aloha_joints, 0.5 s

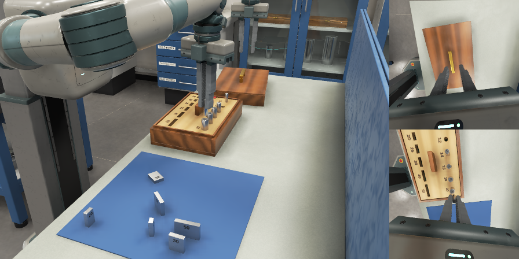R joints 102 29 -88 111 -78 93 9, 530 -91 137, 0 -1 -100, 96 -28 0, 11. L joints 112 65 -97 109 -77 99 -39, 531 403 164, 0 0 -100, 99 11 0, 32. Torso joints 637. Base. Camera 788 -891 484, -30 84 -45, 94 34 0
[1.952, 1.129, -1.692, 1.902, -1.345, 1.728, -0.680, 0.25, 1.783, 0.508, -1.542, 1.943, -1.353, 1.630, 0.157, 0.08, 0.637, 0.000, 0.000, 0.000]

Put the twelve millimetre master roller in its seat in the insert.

[1.952, 1.128, -1.691, 1.902, -1.344, 1.728, -0.679, 0.25, 1.799, 0.207, -1.539, 1.749, -1.342, 1.607, 0.264, 0.00, 0.637, 0.000, 0.000, 0.000]
